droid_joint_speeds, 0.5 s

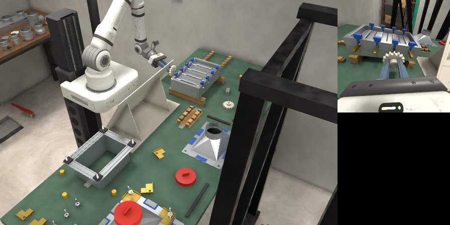R joints -89 41 137 92 -71 -18, 277 333 87, 94 -5 -33, 4 -97 25, 22. Torso joints 532. Base. Camera 1162 -929 1051, -44 63 -64, 82 57 -1

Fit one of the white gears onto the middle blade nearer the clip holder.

[0.09, -0.02, 0.00, -0.08, 0.00, -0.02, 1.00, 0.000, 0.000, 0.000, 0.000]
